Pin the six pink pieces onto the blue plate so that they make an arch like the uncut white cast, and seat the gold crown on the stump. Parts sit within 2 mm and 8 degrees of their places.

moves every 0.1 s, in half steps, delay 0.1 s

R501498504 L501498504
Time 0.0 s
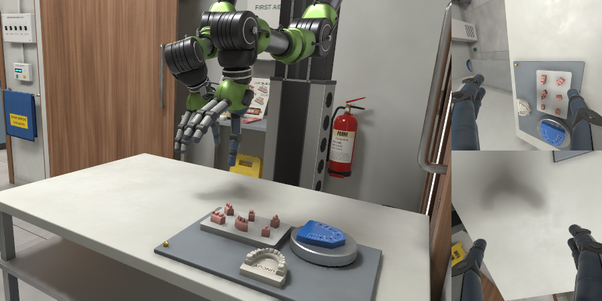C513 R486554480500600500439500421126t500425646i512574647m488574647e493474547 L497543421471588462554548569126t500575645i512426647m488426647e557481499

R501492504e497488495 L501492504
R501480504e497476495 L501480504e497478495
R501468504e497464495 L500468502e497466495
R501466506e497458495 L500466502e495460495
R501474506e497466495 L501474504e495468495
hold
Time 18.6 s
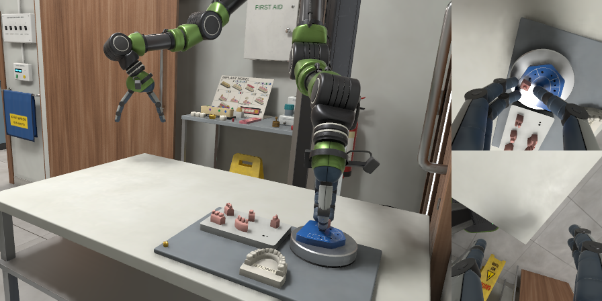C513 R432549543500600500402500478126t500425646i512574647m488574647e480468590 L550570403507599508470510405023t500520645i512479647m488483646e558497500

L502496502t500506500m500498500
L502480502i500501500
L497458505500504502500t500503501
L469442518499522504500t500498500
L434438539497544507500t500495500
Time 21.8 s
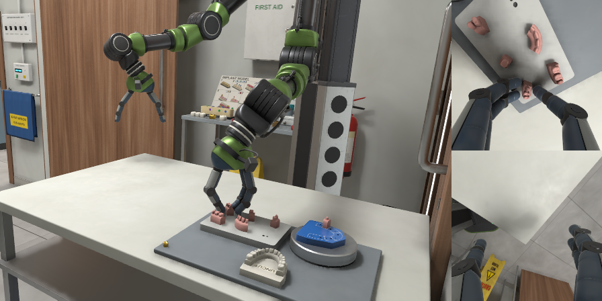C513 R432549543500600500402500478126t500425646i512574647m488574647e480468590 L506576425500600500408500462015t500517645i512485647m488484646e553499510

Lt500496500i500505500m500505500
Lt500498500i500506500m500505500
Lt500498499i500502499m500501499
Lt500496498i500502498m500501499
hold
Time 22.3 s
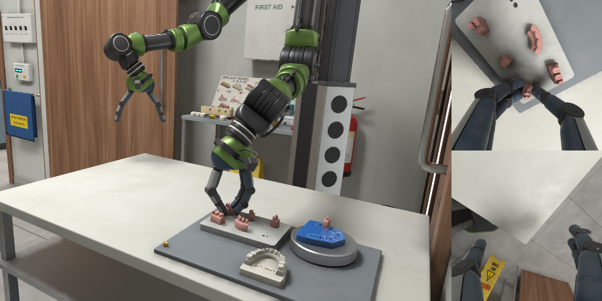C513 R432549543500600500402500478126t500425646i512574647m488574647e480468590 L506576425500600500408500462011t500515646i512488647m488487647e553499510

Lt500497499m500502499
Li500503499
hold
hold
L502486502
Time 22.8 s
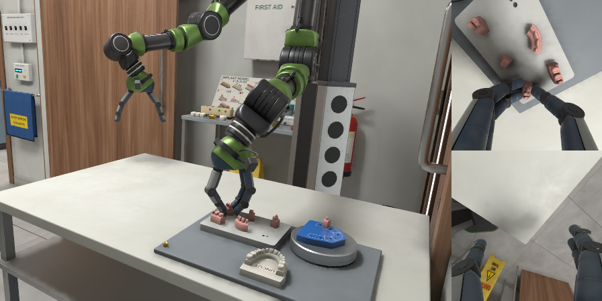C513 R431549543500600500402500478126t500425646i512574647m488574647e480468590 L506576425500600500408500462010t500515645i512488647m488487646e553499510

L502468502
L508440498
L519420492
L552414475500496500500
L590424458500492500500
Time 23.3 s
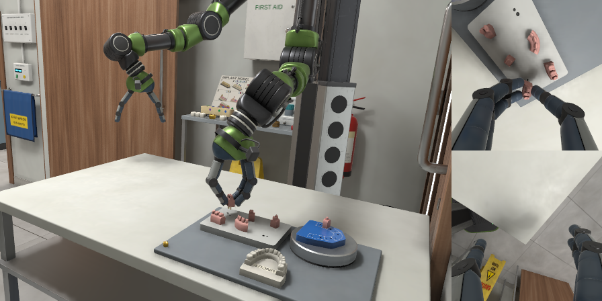C513 R432549543500600500402500478126t500425646i512574647m488574647e480468590 L508567424500600500408500462010t500515645i512488647m488487646e554499511

L619442440500492500500
L635460431500492500500
L643474427500492500500
L647484426500490500500
L643496429500490498500
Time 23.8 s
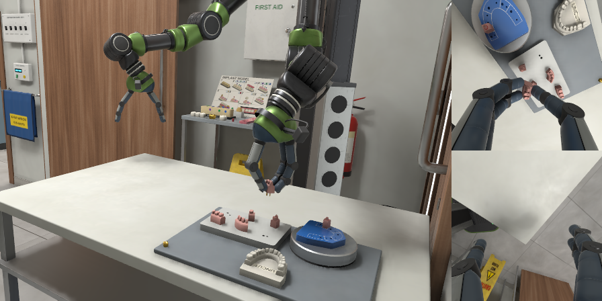C513 R432549543500600500402500478126t500425646i512574647m488574647e480468590 L531558412500600500410500457010t500515645i512488647m488487646e558498504

L634504433500490498500
L608514448500492498500
L579520464
L545518481
L523510491
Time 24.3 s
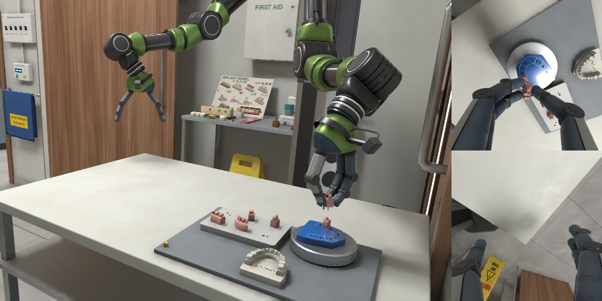C513 R432549543500600500402500478126t500425646i512574647m488574647e480468590 L553560401500600500412500452010t500515645i512488647m488487646e562495495

hold
hold
hold
L500498502500498500500
hold
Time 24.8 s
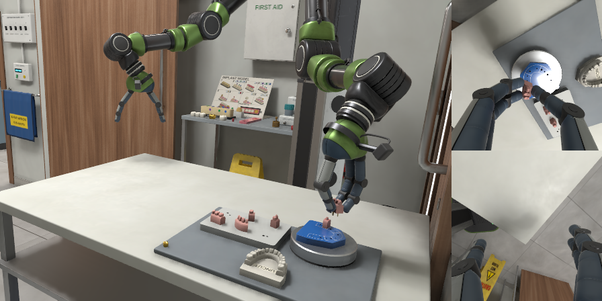C513 R431549543500600500402500478126t500425646i512574647m488574647e480468590 L555561400500600500413500451010t500515645i512488647m488487646e563495494

hold
hold
L502506502502498500500
L502516502502496500500
L502526502
L502528502
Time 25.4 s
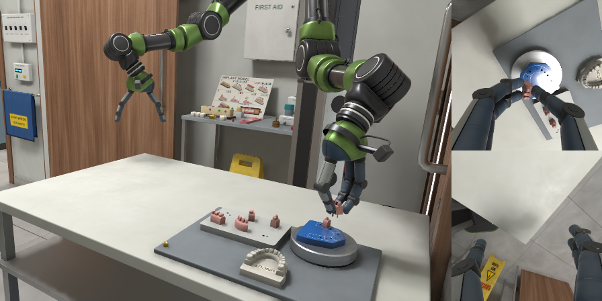C513 R432549543500600500402500478126t500425646i512574647m488574647e480468590 L555562400501600501414501450010t500515645i512488647m488487646e563494493

L502520502
hold
hold
hold
hold
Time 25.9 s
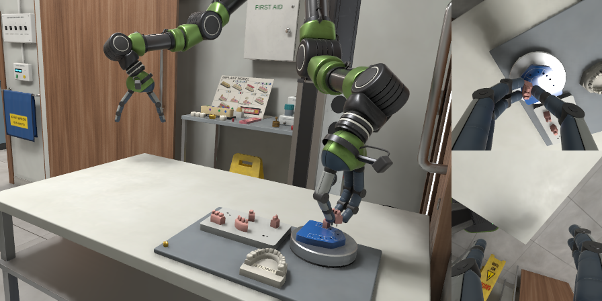C513 R432549543500600500402500478126t500425646i512574647m488574647e480468590 L555566399501600501414501449010t500515645i512488647m488487646e563494493

L501500504
L501502504500500502500
L501506504
L501510504
L500512502
L500512502
